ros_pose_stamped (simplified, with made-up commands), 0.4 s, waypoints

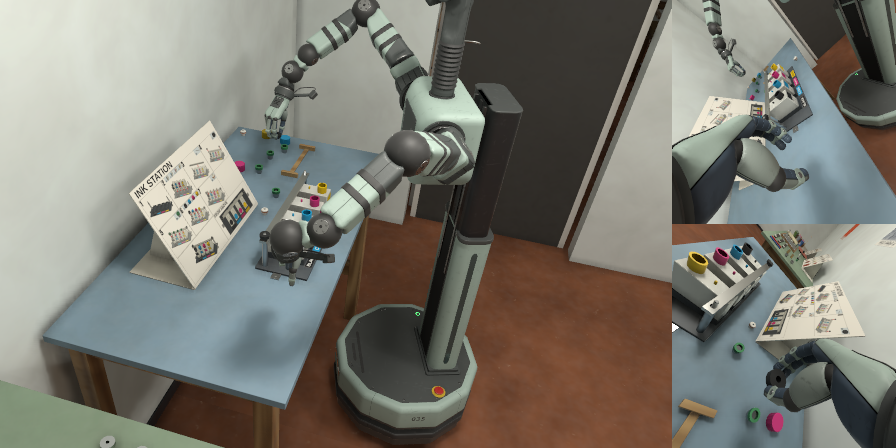R 486 -268 993, 1 0 -100, 58 81 0, 20, tips 13 23 104, 20 55 105, 5 55 105, -9 36 47. L 453 428 1012, 0 0 -100, 0 100 0, 39, tips 13 -14 105, 20 -65 105, 5 -65 105, -8 -34 56. Base. Camera 490 1389 1864, -11 -80 -59, -99 8 7
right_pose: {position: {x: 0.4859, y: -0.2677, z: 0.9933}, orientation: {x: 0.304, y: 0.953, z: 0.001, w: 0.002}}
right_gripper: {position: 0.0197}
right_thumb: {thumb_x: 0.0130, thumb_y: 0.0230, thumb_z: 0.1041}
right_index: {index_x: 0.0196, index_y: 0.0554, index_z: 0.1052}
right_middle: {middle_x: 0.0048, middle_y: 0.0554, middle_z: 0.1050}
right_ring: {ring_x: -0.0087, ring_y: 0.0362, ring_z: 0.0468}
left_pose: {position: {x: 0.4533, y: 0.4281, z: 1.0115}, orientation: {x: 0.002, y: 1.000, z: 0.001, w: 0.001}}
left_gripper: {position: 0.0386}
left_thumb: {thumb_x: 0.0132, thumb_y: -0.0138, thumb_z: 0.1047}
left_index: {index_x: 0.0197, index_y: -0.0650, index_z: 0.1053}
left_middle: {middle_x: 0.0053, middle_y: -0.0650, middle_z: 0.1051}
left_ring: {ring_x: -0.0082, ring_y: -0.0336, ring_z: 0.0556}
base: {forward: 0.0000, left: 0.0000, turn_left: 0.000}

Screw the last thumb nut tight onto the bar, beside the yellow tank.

right_pose: {position: {x: 0.4701, y: -0.2634, z: 0.9930}, orientation: {x: 0.256, y: 0.967, z: 0.001, w: 0.000}}
right_gripper: {position: 0.0047}
right_thumb: {thumb_x: 0.0140, thumb_y: 0.0355, thumb_z: 0.1006}
right_index: {index_x: 0.0186, index_y: 0.0487, index_z: 0.1031}
right_middle: {middle_x: 0.0049, middle_y: 0.0484, middle_z: 0.1024}
right_ring: {ring_x: -0.0086, ring_y: 0.0355, ring_z: 0.0473}
left_pose: {position: {x: 0.4535, y: 0.4285, z: 1.0114}, orientation: {x: 0.002, y: 1.000, z: 0.001, w: 0.001}}
left_gripper: {position: 0.0382}
left_thumb: {thumb_x: 0.0134, thumb_y: -0.0137, thumb_z: 0.1046}
left_index: {index_x: 0.0197, index_y: -0.0655, index_z: 0.1053}
left_middle: {middle_x: 0.0051, middle_y: -0.0651, middle_z: 0.1052}
left_ring: {ring_x: -0.0082, ring_y: -0.0336, ring_z: 0.0557}
base: {forward: 0.0001, left: 0.0001, turn_left: 0.000}
